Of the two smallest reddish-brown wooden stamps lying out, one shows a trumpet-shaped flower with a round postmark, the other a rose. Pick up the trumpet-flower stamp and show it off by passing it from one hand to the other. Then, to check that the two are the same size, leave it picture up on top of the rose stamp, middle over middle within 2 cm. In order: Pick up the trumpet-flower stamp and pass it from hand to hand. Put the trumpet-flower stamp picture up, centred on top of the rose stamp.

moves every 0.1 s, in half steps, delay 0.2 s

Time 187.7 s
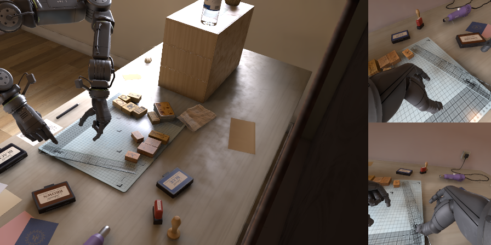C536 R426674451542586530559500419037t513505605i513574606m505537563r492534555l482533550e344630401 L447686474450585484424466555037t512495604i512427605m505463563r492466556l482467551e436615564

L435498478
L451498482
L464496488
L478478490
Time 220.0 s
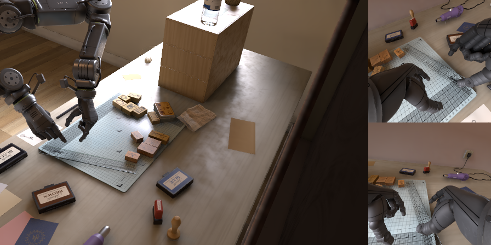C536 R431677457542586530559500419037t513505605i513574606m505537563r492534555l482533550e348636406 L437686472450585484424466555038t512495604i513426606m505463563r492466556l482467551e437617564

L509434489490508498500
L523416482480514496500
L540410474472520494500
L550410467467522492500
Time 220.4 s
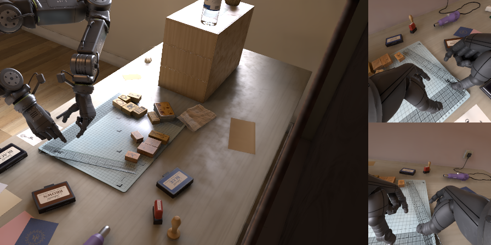C536 R431677457542586530559500419037t513505605i513574606m505537563r492534555l482533550e348636406 L437679470450585483425468558038t512495604i513426606m505463563r492466556l482467551e437615564

L559414461462524492500
L563418458460524491500
L559424461465522491500
R499500502 L552434466468520492500
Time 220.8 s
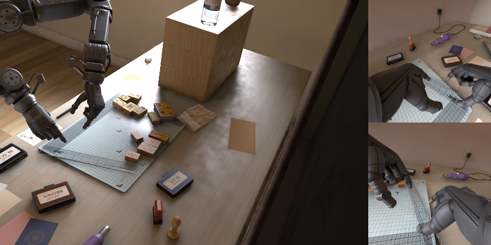C536 R431677457542586530559500419037t513505605i513574606m505537563r492534555l482533550e348636406 L445666465451583475432482571038t512495604i513426606m505463563r492466556l482467551e436609565

R511504514 L537446475475516493500
R527510527 L525460483480512496500
R543522541 L515474491
R549534546
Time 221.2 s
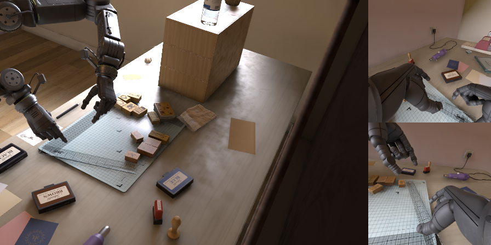C536 R432677457542586530559500419037t513505605i513574606m505537563r492534555l482533550e348636407 L453656460451581466439497579038t512495604i513426606m505463563r492466556l482467551e437614564

R542538538498498499500
R528536526
R513526515
hold
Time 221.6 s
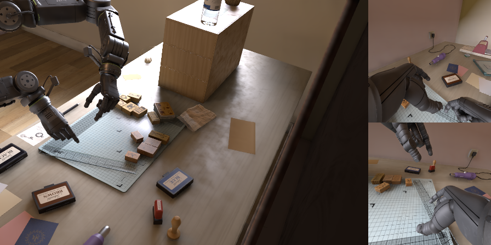C536 R439682464541586530559500419037t513505605i513574606m505537563r492534555l482533550e353638415 L455654459451580464441500581038t512495604i513426606m505463563r492466556l482467551e437616564

hold
hold
hold
R490486493 L512504516505500498500
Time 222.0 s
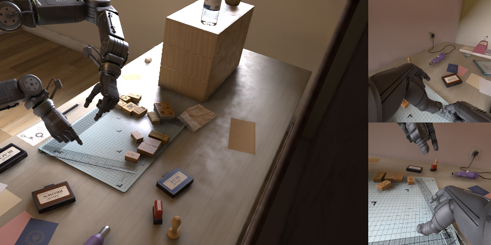C536 R440685465541586530559499419037t513505605i513574606m505537563r492534555l482533550e354639418 L455654459451580464441500581038t512495604i513426606m505463563r492466556l482467551e437616564

R482474487 L529510533510500498500
R467462472 L553522559516498498500
R453456459 L570534579521498498500
R449458453e462486443 L581546593523498497500
R450464456 L585556595524498495500
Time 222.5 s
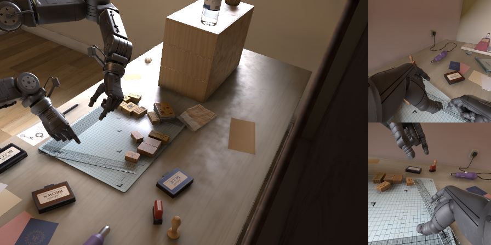C536 R438682463542586530559499419037t513505605i513574606m505537563r492534555l482533550e353638415 L459655463452581467441497581038t512495604i513426606m505463563r492466556l482467551e436613564

R459472464 L583570594526498496500
R468478473 L578580590526498496500
L566584578526498496500
R488492492 L552582560521500496500
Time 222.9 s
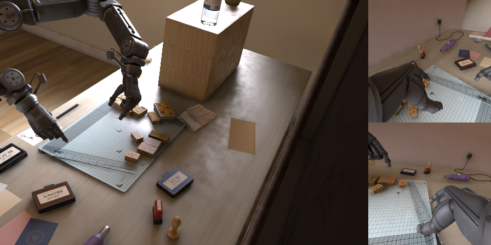C536 R431676456542586530559499419037t513505605i513574606m505537563r492534555l482533550e348636406 L472663477453585477440488579038t512495604i513426606m505463563r492466556l482467551e436610565

L533570543517500497500
L521556527512500497500
L511534516
hold
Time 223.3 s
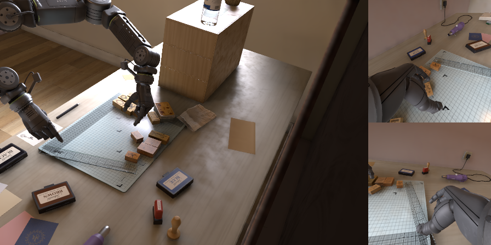C536 R429675454542586530559499419037t513505605i513574606m505537563r492534555l482533550e346635404 L481676488454588486439480577038t512495604i513426606m505463563r492466556l482467551e437616564

hold
hold
hold
L496508500
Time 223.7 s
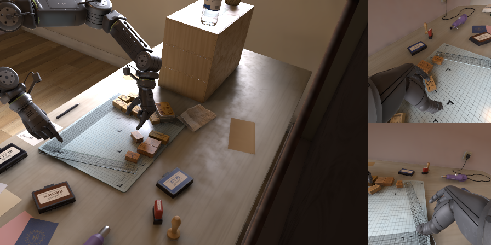C536 R429675454541586530559499419037t513505605i513574606m505537563r492534555l482533550e346635404 L483681490455589489439478576038t512495604i513426606m505463563r492466556l482467551e437619563

L495516502
L495524502
L497528503501500503500
L497526501
L497520501
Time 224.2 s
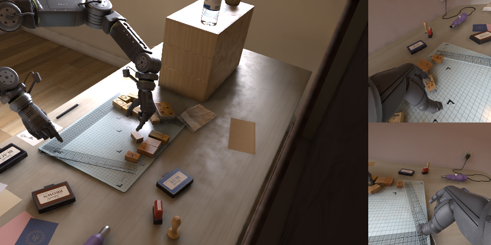C536 R429675454541586530559499419037t513505605i513574606m505537563r492534555l482533550e346635404 L483683490455589489439478576038t512495604i513426606m505463563r492466556l482467551e437620563

L497512501
hold
L487504499
L478504495500500500500
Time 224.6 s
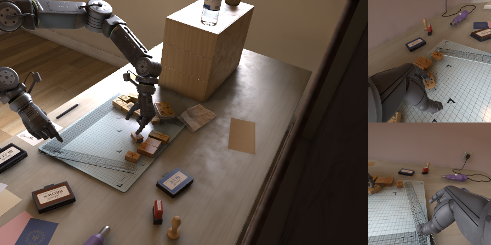C536 R429675454542586530559499419037t513505605i513574606m505537563r492534555l482533550e346635404 L483686490454588490439477576037t512495604i513427606m505463563r492466556l482467551e438623562

L464504488i500500499
L452504485
L436504480
L428504479
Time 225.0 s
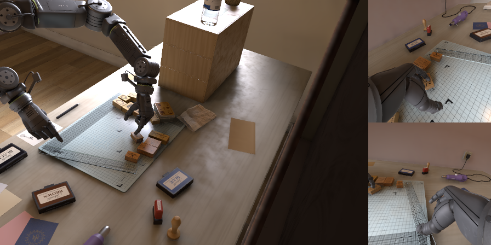C536 R429675454541586530559499419037t513505605i513574606m505537563r492534555l482533550e346635404 L481686489455588489439478576037t512495604i513426605m505463563r492466556l482467551e437621563

R498498499 L426498476
L424496475i500500501
L422496474
L422498474
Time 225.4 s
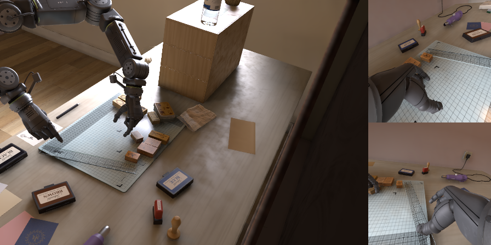C536 R429675454541586530559499419037t513505605i513574606m505537563r492534555l482533550e346635404 L471687486454588489439477576037t512495604i513426605m505463563r492466556l482467551e437615564

L423498472
L423498472
L423496472
L422496474
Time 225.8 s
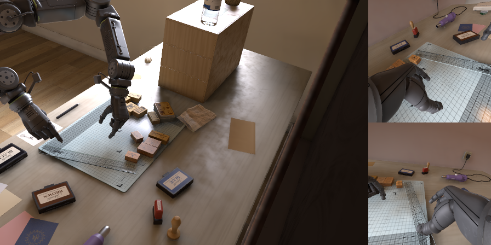C536 R429675454541586530559499419037t513505605i513574606m505537563r492534555l482533550e346635404 L460687482454588490439477576037t512495604i513426606m505463563r492466556l482467551e436611565

L422498474
L424498475
L432498476
L442498478
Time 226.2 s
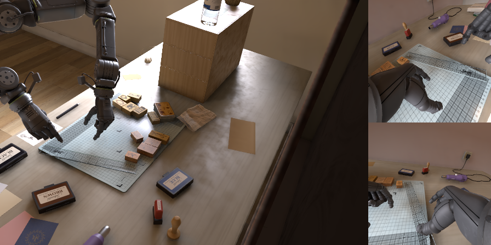C536 R429675454541586530559499419037t513505605i513574606m505537563r492534555l482533550e346635404 L448687477454588490439477576037t512495604i513426606m505463563r492466556l482467551e436610565

L455498484500500500500
R499500502 L465494489
R509502510 L480478491
R521506522 L491454490
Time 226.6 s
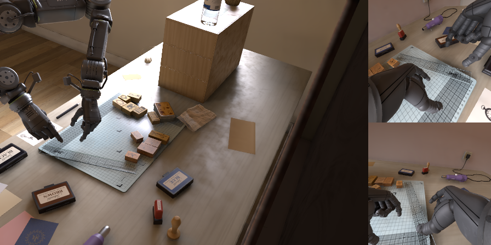C536 R429675454541586530559499419037t513505605i513574606m505537563r492534555l482533550e346635404 L439687474454588489439477576037t512495604i513426606m505463563r492466556l482467551e436613564

R538516539 L511426476493500501500
R550526551 L524404460487500501500
R550536549502502501500 L539396443481502503500
R542542543 L546400431479502502500
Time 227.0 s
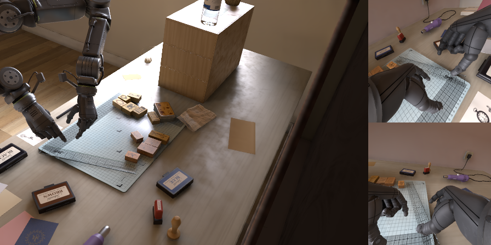C536 R432676457541586530559500419037t513505605i513574606m505537563r492534555l482533550e348635407 L437681472454588489439478576037t512495604i513426606m505463563r492466556l482467551e436611565

R528540530 L547410429479502504500
R516534518 L542422435479502502500
R507522510 L532438448484502502500
L521452463488500501500
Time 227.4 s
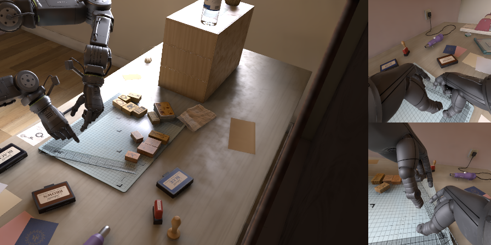C536 R439682464541586530559500419037t513505605i513574606m505537563r492534555l482533550e354638416 L444666462453586481440485578037t512495604i513426606m505463563r492466556l482467551e438620563

L510470478
L505484489
L500492496498500499500
L498496499
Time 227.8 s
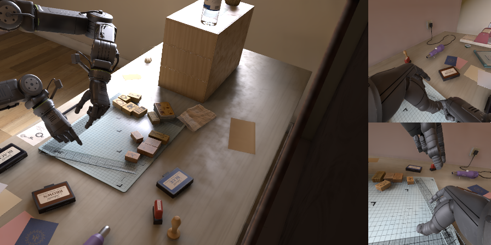C536 R440685465541586530559500419037t513505605i513574606m505537563r492534555l482533550e354639418 L449658455452584475440490580037t512495604i513426606m505463563r492466556l482467551e439630557

hold
hold
R491486496 L511502514502496501500
R482474487 L526506529506494501500
R467462472 L549512552512490503500
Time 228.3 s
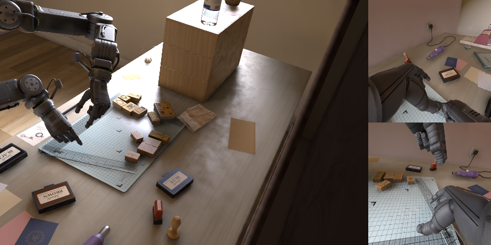C536 R440685465541586530559500419037t513505605i513574606m505537563r492534555l482533550e354639418 L449657454452584474440490580037t512495604i513426606m505463563r492466556l482467551e440630557

R453456459 L563518570515486505500
R449458453 L576522580517484506500
R450464456 L581526584517482506500
R460472462 L580534586518482504500
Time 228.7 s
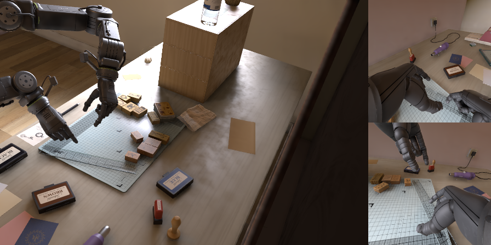C536 R437680462541586530558500419037t513505605i513574606m505537563r492534555l482533550e352637413 L456659461452584476437486576037t512495604i513426606m505463563r492466556l482467551e438624561

R468478473 L580540586518482504500
L577550583518482504500
R488492492 L572558578520482504500
L562564567518484504500
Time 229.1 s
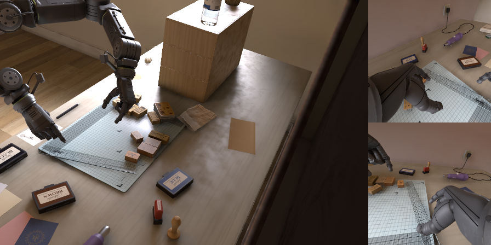C536 R430676455541586530559500419037t513505605i513574606m505537563r492534555l482533550e347634405 L468664474451585479431477568037t512495604i513426606m505463563r492466556l482467551e437612564

R496498498 L548566554516486503500
L531556538512490503500
L519544526508492501500
L509528515
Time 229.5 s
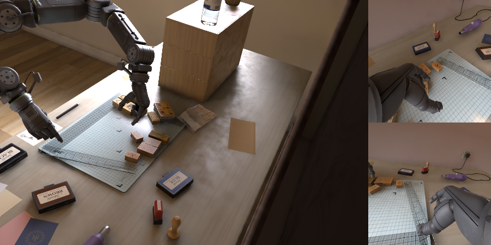C536 R429675454541586530559500419037t513505605i513574606m505537563r492534555l482533550e346634404 L479674485450585483426469559037t512495604i513426606m505463563r492466556l482467551e437614564

hold
hold
hold
hold
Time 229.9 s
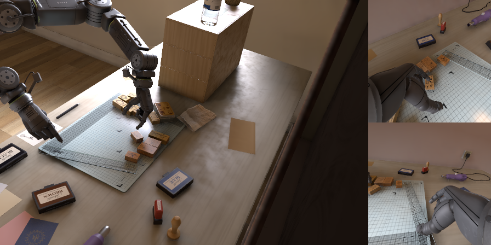C536 R429675454541586530559500419037t513505605i513574606m505537563r492534555l482533550e346634404 L482680488450585484424466556037t512495604i513426606m505463563r492466556l482467551e437618563

hold
L496506500502500501500
L496516500
L496522500
L497526501
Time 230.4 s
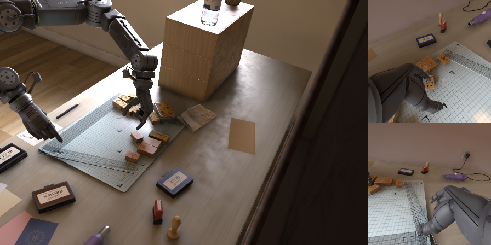C536 R429675454541586530559500419037t513505605i513574606m505537563r492534555l482533550e346634404 L482680488450585484424466556037t512495604i513426606m505463563r492466556l482467551e437618563

L497524501
L496520500
hold
hold
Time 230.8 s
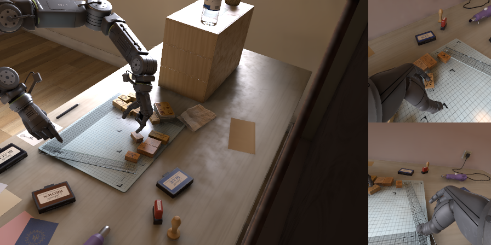C536 R429675454541586530559500419037t513505605i513574606m505537563r492534555l482533550e346634404 L482684488450585485424465555037t512495604i513426606m505463563r492466556l482467551e437621563

L487504499
L480502496
L465502491
L452502485i499499499
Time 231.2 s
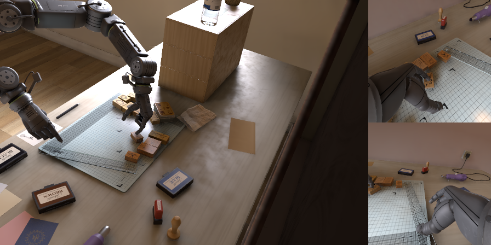C536 R429675454541586530559500419037t513505605i513574606m505537563r492534555l482533550e346634404 L481685488450585484424466555037t512495604i513427606m505463563r492466556l482467551e437622563

L439502479
L429502477
L426498476
L422496474i500500501
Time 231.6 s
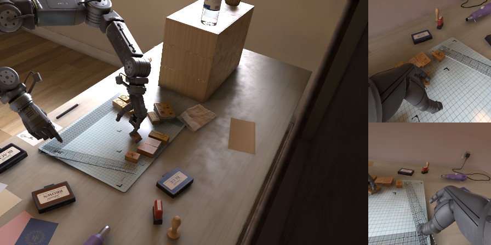C536 R429675454541586530559500419037t513505605i513574606m505537563r492534555l482533550e346634404 L476686486450585484424466555037t512495604i512427605m505463563r492466556l482467551e437618564

L422498474
L422498474
L424498475
L424498475
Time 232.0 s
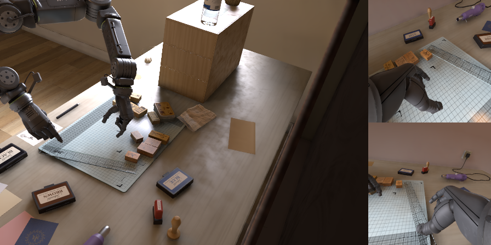C536 R429675454541586530559500419037t513505605i513574606m505537563r492534555l482533550e346634404 L464686482450585485424466555038t512495604i512426605m505463563r492466556l482467551e437613564

L422498474
L423498472
L423498472
L425498473
